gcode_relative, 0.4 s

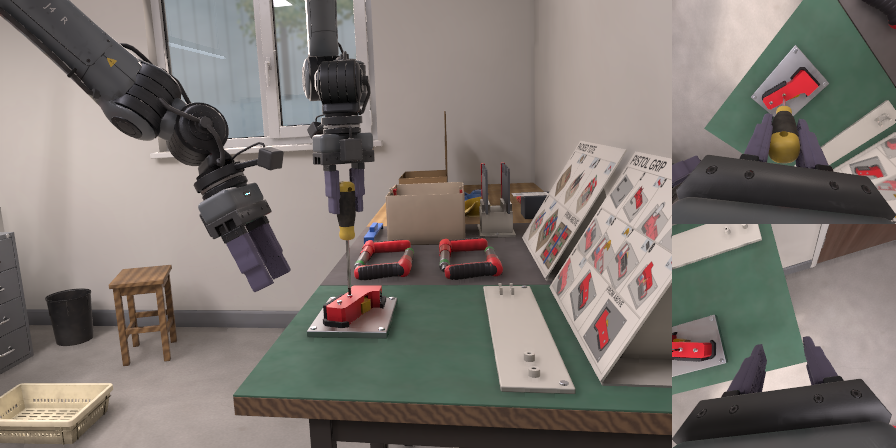R 210 -299 158, 42 7 -91, 17 -99 0, 52. L 204 -38 209, 0 -2 -100, 67 74 -2, 33. Base. Camera 632 -927 350, -45 88 -17, 90 44 -6

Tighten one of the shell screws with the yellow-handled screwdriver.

T2 G91 G1 X1.4 Y0.0 Z-0.1 A0.0 B0.0 C-45.7 S0.4
